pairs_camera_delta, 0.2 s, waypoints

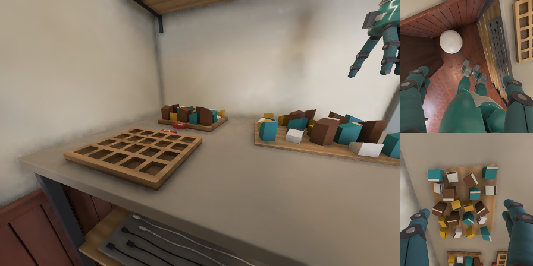R 465 -171 364, 0 94 34, -37 32 -87, 126, tips 0 -75 146, 12 74 147, -12 74 147. L -285 -88 -41, -1 94 35, 67 -26 70, 126, tips 0 75 145, 12 -74 147, -12 -74 147. Base. Head -26 20. Camera 977, 0 -94 -34

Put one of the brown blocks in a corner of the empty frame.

R: position x=+17 y=+53 z=+1 rotation rx=+0.0 ry=-14.3 rz=-5.8 grip=-23 thumb thumb_x=+0 thumb_y=+15 thumb_z=-1 index index_x=+0 index_y=-16 index_z=-1 middle middle_x=+0 middle_y=-16 middle_z=-1 | L: position x=+0 y=-1 z=+0 rotation rx=-0.2 ry=+0.5 rz=-0.1 | base forward=+0 left=+0 turn_left=+0.0
